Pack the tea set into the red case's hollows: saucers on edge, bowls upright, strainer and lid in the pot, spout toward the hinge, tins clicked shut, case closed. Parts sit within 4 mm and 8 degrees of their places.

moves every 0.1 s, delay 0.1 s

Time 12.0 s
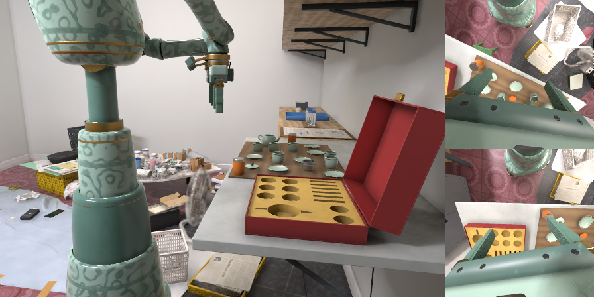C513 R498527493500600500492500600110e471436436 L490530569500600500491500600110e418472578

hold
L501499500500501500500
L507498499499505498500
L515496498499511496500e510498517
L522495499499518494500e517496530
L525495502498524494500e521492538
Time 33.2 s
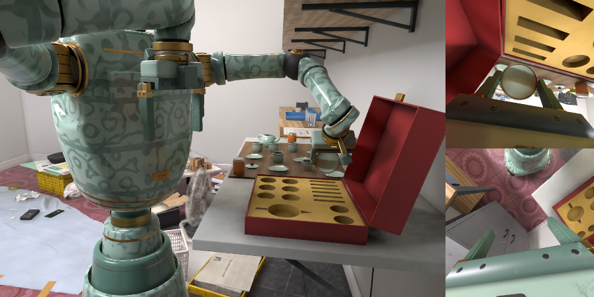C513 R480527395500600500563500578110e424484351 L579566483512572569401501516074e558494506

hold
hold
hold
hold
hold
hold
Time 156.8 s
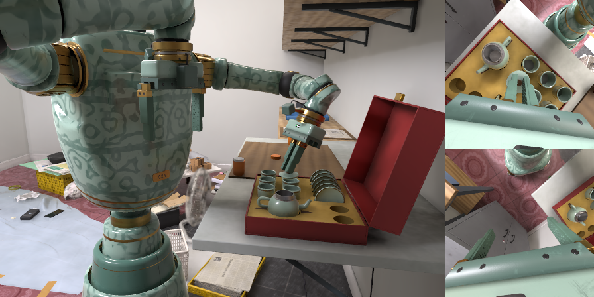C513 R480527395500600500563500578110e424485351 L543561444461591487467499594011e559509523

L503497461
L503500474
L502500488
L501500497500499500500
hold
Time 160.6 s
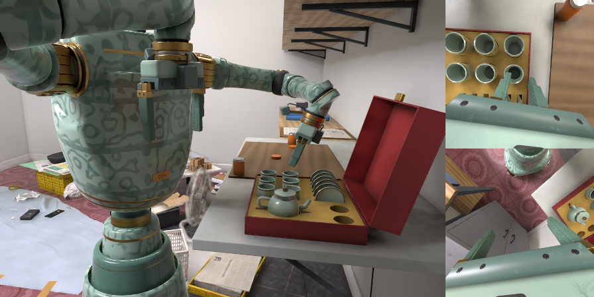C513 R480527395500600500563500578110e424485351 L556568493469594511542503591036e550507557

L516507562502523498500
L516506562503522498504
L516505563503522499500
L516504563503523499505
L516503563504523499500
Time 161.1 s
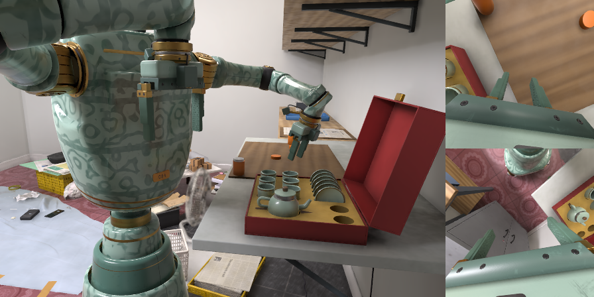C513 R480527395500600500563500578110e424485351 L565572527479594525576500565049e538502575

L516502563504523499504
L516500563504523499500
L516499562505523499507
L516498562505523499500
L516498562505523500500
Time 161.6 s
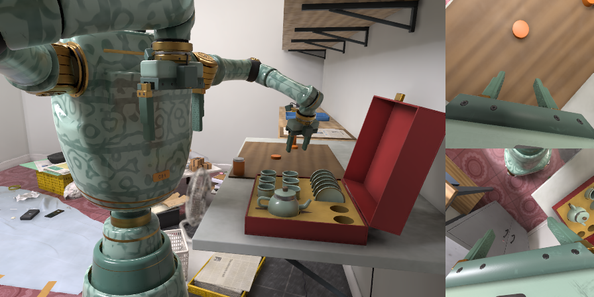C513 R480527395500600500563500578110e424485351 L573573561493592537596496527060e525494586

L515498563505523500500
L515498563505524499500e475492514
L514499562505524499500e475495513
L513501561506524499500e479496510
L512504561506524498500e482497508
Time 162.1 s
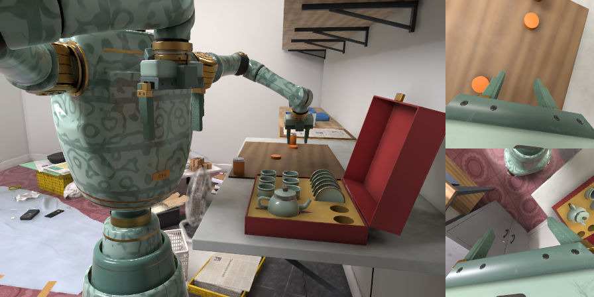C513 R480527395500600500563500578110e424485351 L580572591509590544599497487060e515490591

L511507561506524498500e484499507
L509509558507524498500e488502505
L507511554507523498500e492506504
L505510540505518498500e496505502
L503507527504512498500e498504501
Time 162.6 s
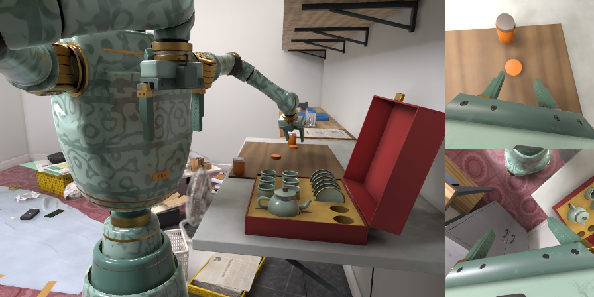C513 R480527395500600500563500578110e424485351 L585577625532584545582500443060e508491594

L501503513502506499500e500501500
L501501504501502499500
hold
hold
hold
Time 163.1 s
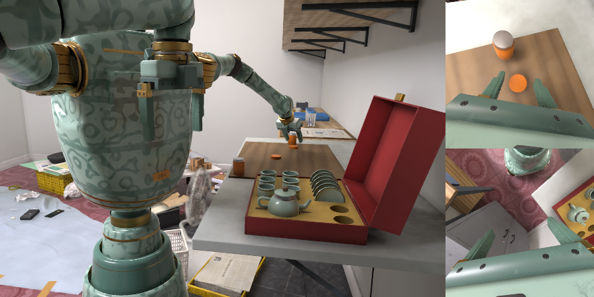C513 R480527395500600500563500578110e424485351 L586579630537582544577500436060e508491594

hold
L500506500
L500513500
L500513500
L499509500
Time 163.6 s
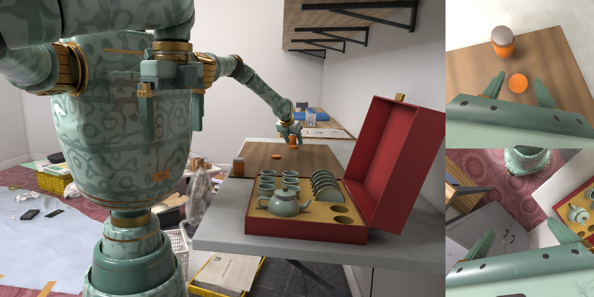C513 R480527396500600500563500578110e424485351 L586583630537582544577500436060e511493593

L499507500
L500507500
hold
hold
hold
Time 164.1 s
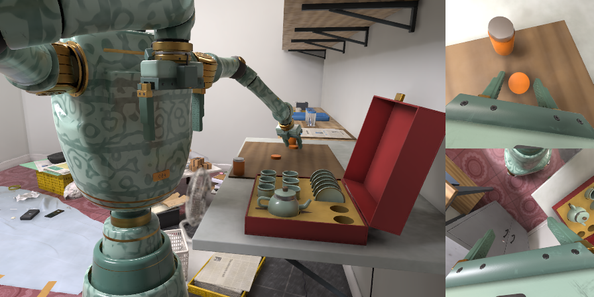C513 R480527395500600500563500578110e424485351 L586586630537582544577500436060e512494593

L499500500499500500471
hold
hold
hold
hold
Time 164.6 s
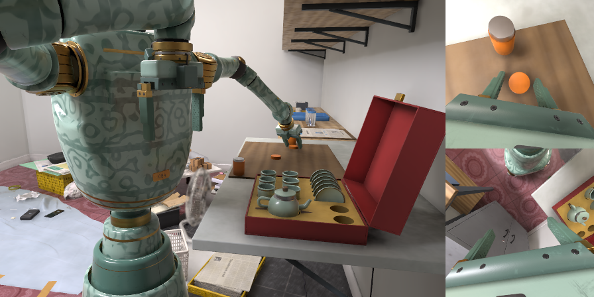C513 R480527395500600500563500578110e424485351 L586586630536582544577500436042e512494593

hold
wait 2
L499493501
L499483502
L497476507e485494506
L493473517
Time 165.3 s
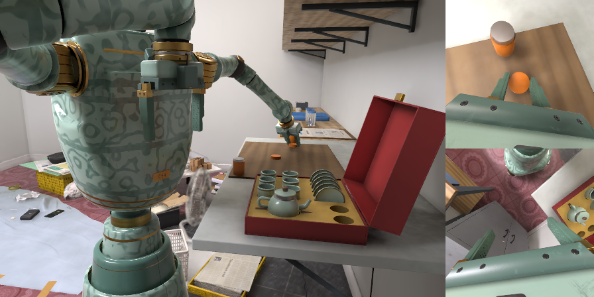C513 R480527395500600500563500578110e424485351 L586581631536582544577500436041e508492594

L493474521
L496476520
L497480519
L497486520
L497492516
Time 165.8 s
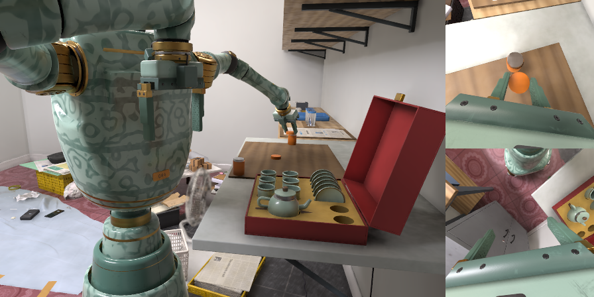C513 R480527395500600500563500578110e424485351 L583569641536582543577500436041e503489596

L498497508
hold
L500499500501500500500
hold
hold
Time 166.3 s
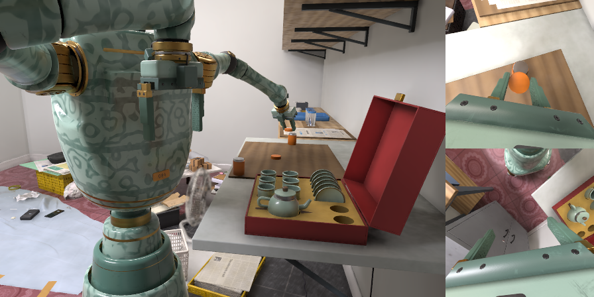C513 R480527395500600500563500578110e424485351 L582567645536582544577500436041e503489596

L507501509
L514503517
L515506516
L511506512
L506506506
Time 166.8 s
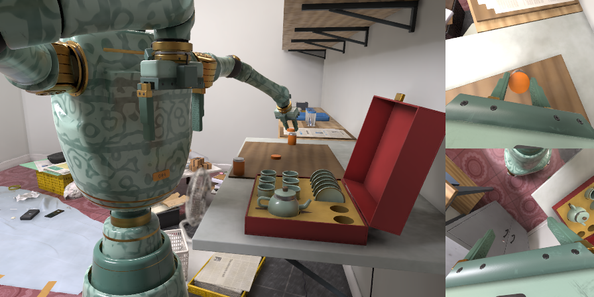C513 R480527396500600500563500578110e424485351 L588570650536582544577500436041e511495594

L502507502
L500507500
L500506500
L499506500
L500505501
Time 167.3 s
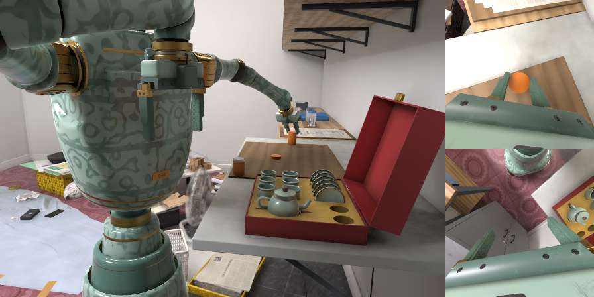C513 R480527395500600500563500578110e424485351 L589573652537582544577500436041e513497593

L500506501
L500509500
L500510500
L500511500499500501500
hold
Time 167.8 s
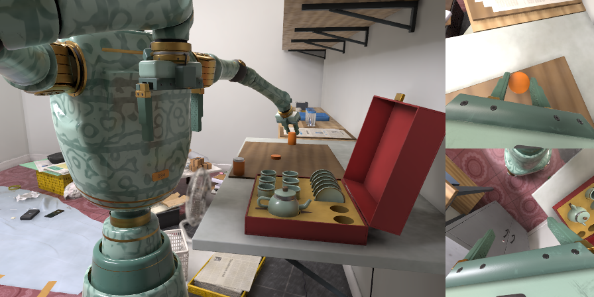C513 R479527395500600500563500578110e424485351 L588574652537581545577500436041e514498592

hold
L502500496
L503489489498501502500
L508478475497503501500
L510471462498504500500e487484505
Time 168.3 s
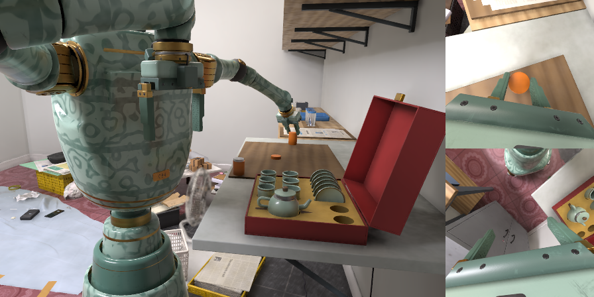C513 R480527396500600500563500578110e424485351 L590571648536583543576500436041e511494593

L512475451499504500500e490485503
L514482445500504501500e495486500
L512487441500504501500e500489499
L509489439499503500500e501493499
L505490439500502500500e503496498
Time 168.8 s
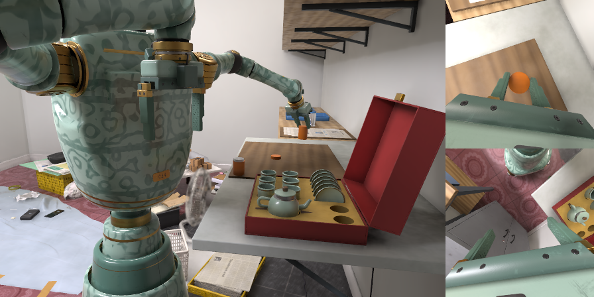C513 R480527396500600500563500578110e424485351 L597561620538584539572500430041e508487594

L504491439500502500500e506498497
L502492439500503500500e510500496
L500491438500503500500e512501495
L498491438500502500500e515503494
L497492438500502501500e519506492
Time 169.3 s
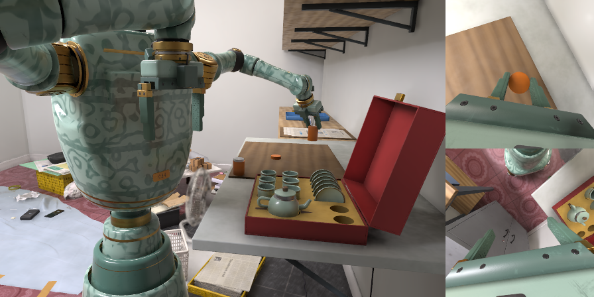C513 R480527396500600500563500578110e424485351 L598556586540583538568500427041e513487592

L496493438500503501500e523508489
L495494438500503500500e526511486
L494495439500503500500e527513484
L494497439e530517481
L495499438499503501500
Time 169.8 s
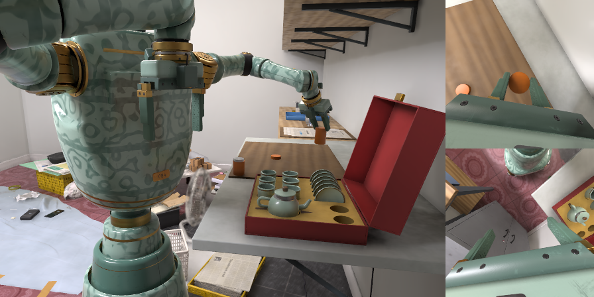C513 R480527395500600500563500578110e424485351 L596553552542583536565501424041e527493584

L495498437499504500500
L494500438499503500500
L494500438498503500500
L494500439498504500500e529517460
L493500439498504500500
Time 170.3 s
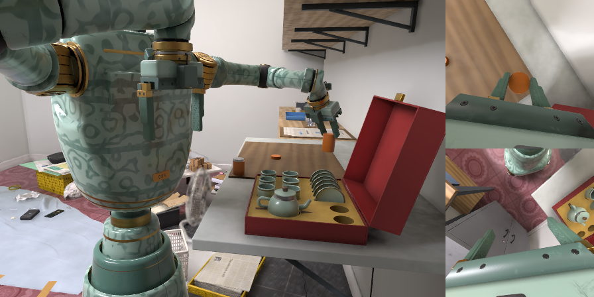C513 R480527395500600500563500578110e424485351 L594552518544584532560499420041e545505566

L491499439498504500500
L490501439499504501500
L489500439499503501500
L487499440500503500500
L485498441501503500500
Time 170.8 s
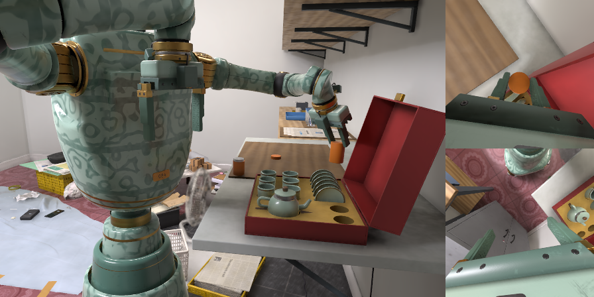C513 R480527395500600500563500578110e424485351 L589552484544585527554498416041e557510538

L484499441501503500500e508491441
L483498441502501499500e503486439
L482498442503500498500e498483438
L482499443503499497500e491483436
L482501444503498496500
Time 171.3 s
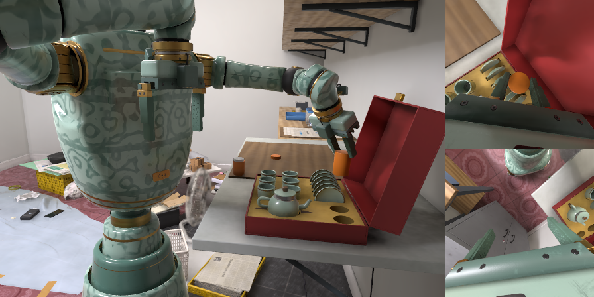C513 R480527395500600500563500578110e424485351 L582552454546583530553502415041e559504510

L480508445501498498500
L478517447499498500500
L476522450498498501500
L475523454497499501500
L478518465497500501500
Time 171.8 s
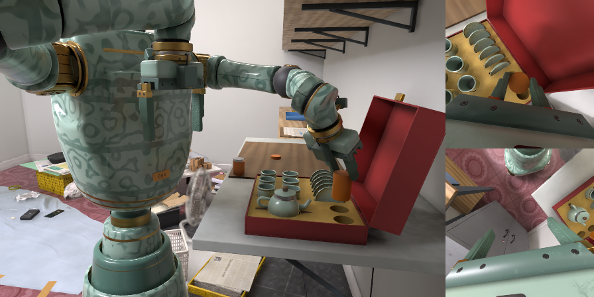C513 R480527395500600500563500578110e424485351 L570559422547581535557502418041e542508473

L483511477497500501500
L491505488
hold
hold
hold
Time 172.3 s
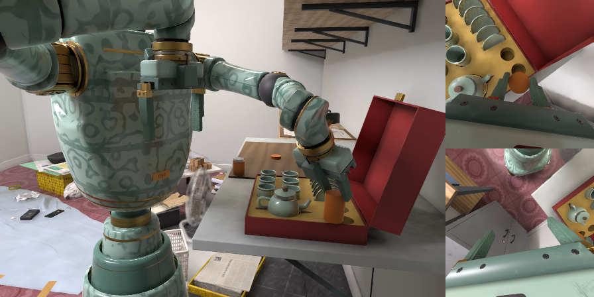C513 R480527395500600500563500578110e424485351 L564563413546583532557500418041e537510467

L500500501
L502500502
L510500508502500497500
L518500514504500494500
L518500513503500494500
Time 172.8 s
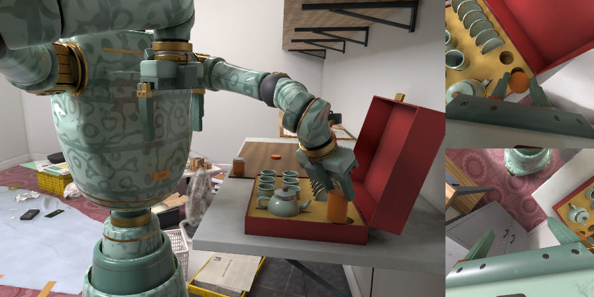C513 R480527395500600500563500578110e424485351 L568564416549580535557500418041e538510469

L513501510502500495500
L506506506
L502511502501500499500
L500513500
L499515500
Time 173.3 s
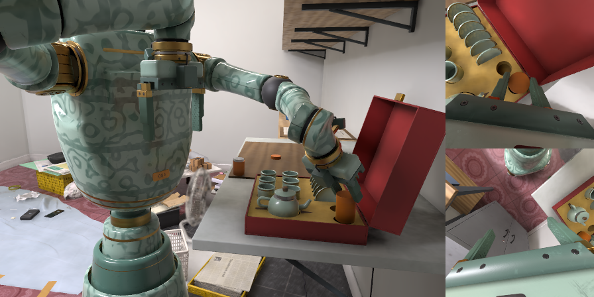C513 R480527396500600500563500578110e424485351 L572566418554576537557500418041e538512469

L501518501
L503520502
L504517504
hold
hold
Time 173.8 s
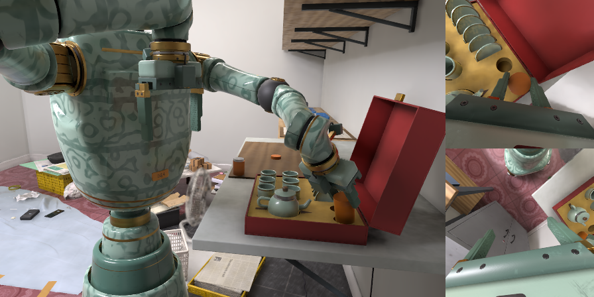C513 R479527395500600500563500578110e424485351 L571569418554576537557500418042e537514468

L504504504498499503500
L503498503497499505500
L503495503495500508500
L502493502494500509500
L500495501494500509500
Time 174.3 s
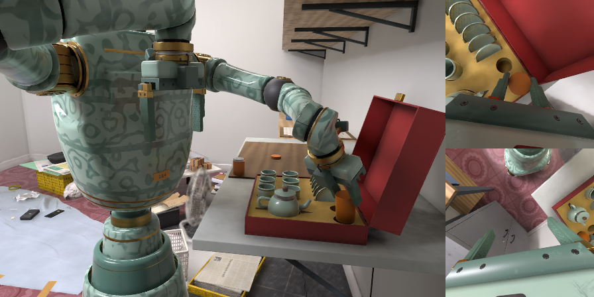C513 R480527396500600500562500578110e425485351 L572567418545584532557500418041e541512473

L500498502495500507500
L500500501497500504500
hold
hold
hold
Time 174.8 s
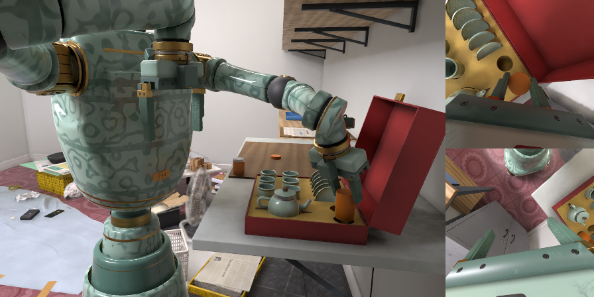C513 R480527395500600500563500578110e424485351 L572567419539588527557500418041e543512475

hold
L500500501499500501500
L500501500497500503500
L500502500497500504500
L500504500
L500505500
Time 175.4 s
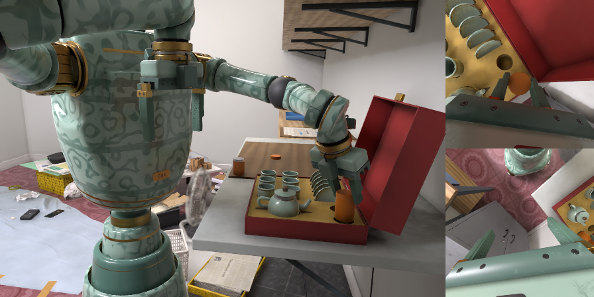C513 R480527395500600500563500578110e424485351 L572568418536590525557500418041e544513477

L499505500
L499505501
L500505501
L500505501
L499505500
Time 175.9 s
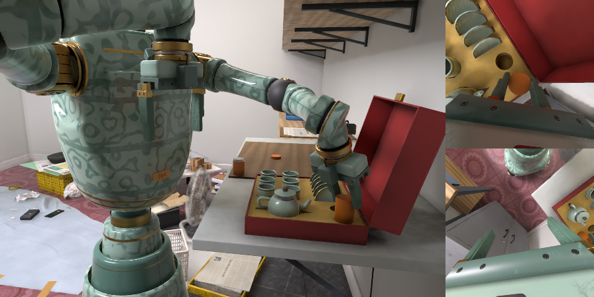C513 R480527395500600500563500578110e424485351 L572571419536590525557500418041e544515477

L499505500
L500505500
L500504500
L499503500
hold
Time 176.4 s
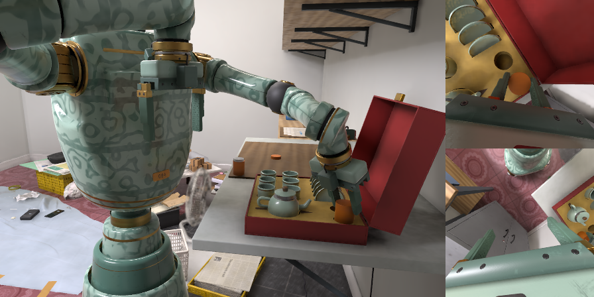C513 R480527395500600500563500578110e424485351 L572574418536590525557500418041e543516476

hold
L500499501500500500510
hold
hold
hold
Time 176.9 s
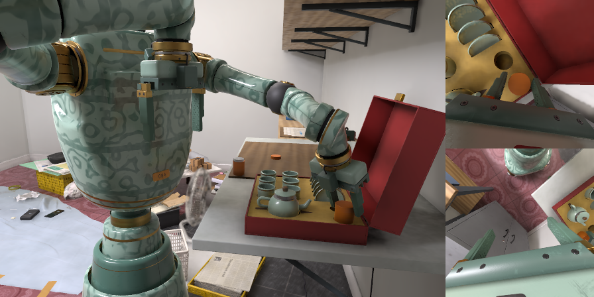C513 R480527395500600500563500578110e424485351 L572574419536590525557500418051e543516476

hold
L499493500
L499483500
L501479506500498500500
L503481514500496500500
L505487528500493501500
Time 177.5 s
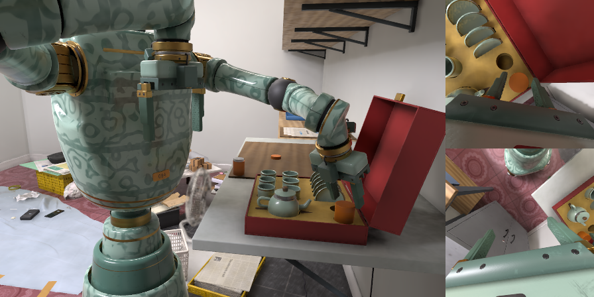C513 R480527395500600500563500578110e424485351 L572568420535590525559500419051e546512479

L507492543501489501500
L507496554501486501500
L505497559501484501500
L503498561502483502500
L502499562502483502500
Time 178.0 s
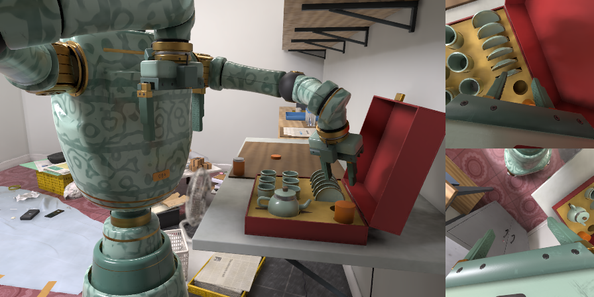C513 R480527395500600500563500578110e424485351 L575564446528590533576501435051e557507503

L501498563502483501500
L500498563502483501504
L499499562502483501500
L497501561502483501505
L496503562503483501500
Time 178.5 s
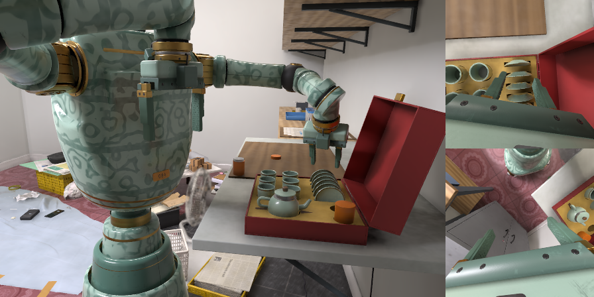C513 R480527395500600500563500578110e424485351 L575564480515590542592503462060e559502531

L495504562503483501500
L494505561503483501500
L493506561503483501500
L493506561503483500500
L492506561503483500500
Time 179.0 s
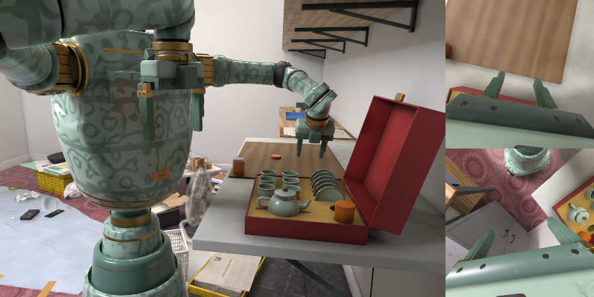C513 R480527395500600500563500578110e424485351 L571566513500588548600504492060e551500557

L491506560503483500500
L490507560503483500500
L489507560503483500500
L488507559503483500500
L487508558504484500500
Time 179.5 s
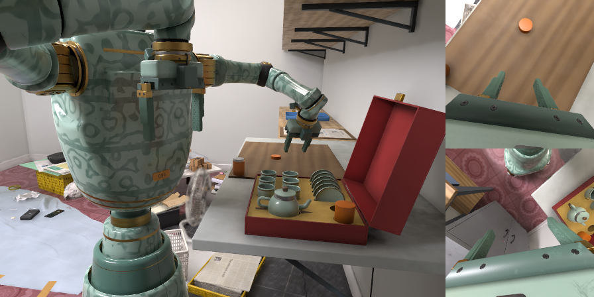C513 R480527395500600500563500578110e424485351 L566570546484586549597504525060e535500578

L486509558504484500500
L485511556504484499500
L485513553503485499500
L487512543503488500500
L490509530502491500500e489502507
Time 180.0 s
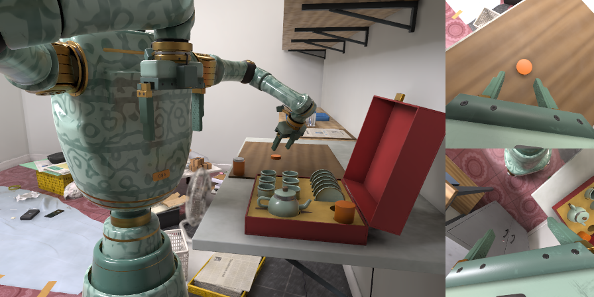C513 R480527396500600500563500578110e424485351 L557576576470583547585501552060e521498588

L494505516501495500500
hold
L499500501
hold
L500500500
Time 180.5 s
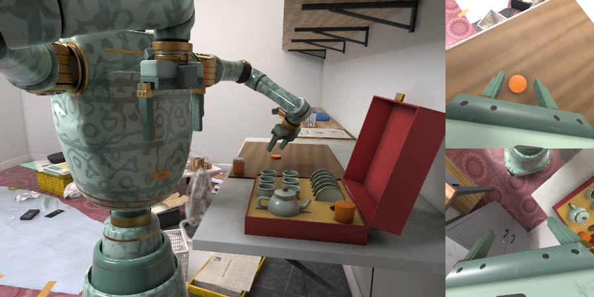C513 R480527395500600500563500578110e424485351 L555578582467582547582500558060e519498590

L500504500
L501511499501500500500
L501513499
L500511500
L500509500
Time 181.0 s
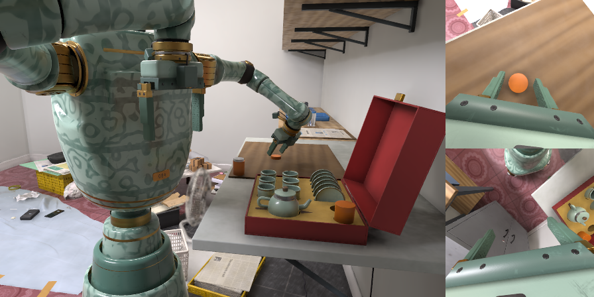C513 R480527395500600500563500578110e424485351 L555584582466581548582500558060e522499588

L499508500499500499471
L500505500
L500502500500500500500
hold
L500501500
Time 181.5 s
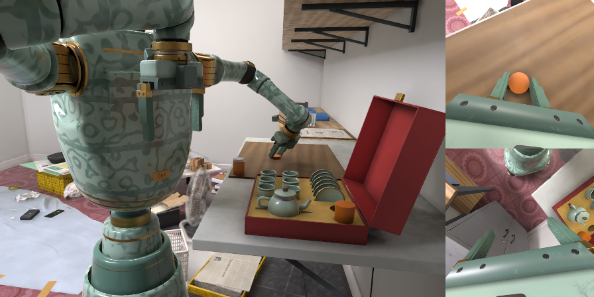C513 R480527395500600500563500578110e424485351 L555586582467582547582500558042e523499587

L499494499
L497485496500498499500
L490480488500493500500
L482480477500487501500
L474481466500480501500e498498501
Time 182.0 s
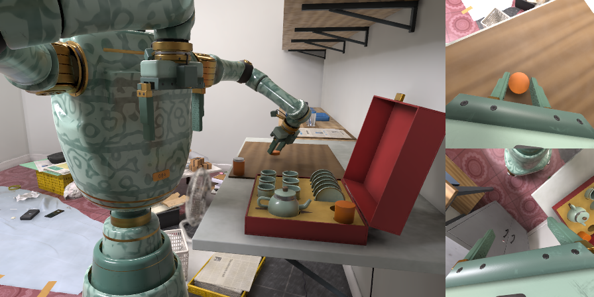C513 R480527395500600500563500578110e424485351 L552579578464582544577499563042e521498589

L469481457500475500500e498498501
L466484451499472501500e501497499
L466489448499471501500e504498497
L467493446499471501500e504500497
L468494445499471501500e503501498
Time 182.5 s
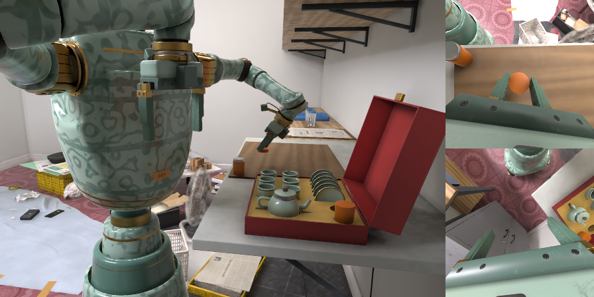C513 R480527395500600500563500578110e424485351 L536572553448582523539499592042e520496589

L471493448499472501500e503501498
L474492453499474501500e502502498
L480493462499480501500
L487495473499486501500
L493497485499492501500
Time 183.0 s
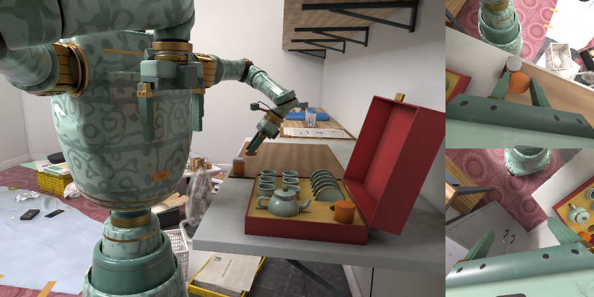C513 R480527395500600500563500578110e424485351 L523568527443582497494499600042e522497588

L497499495499497500500
hold
hold
L488501499
L477502498
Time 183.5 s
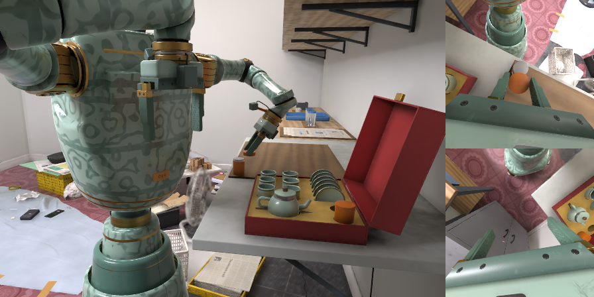C513 R480527395500600500563500578110e424485351 L520568526443582495491500600042e521497588

L477504499
L483506500
L492505499
L498504500
L500505500
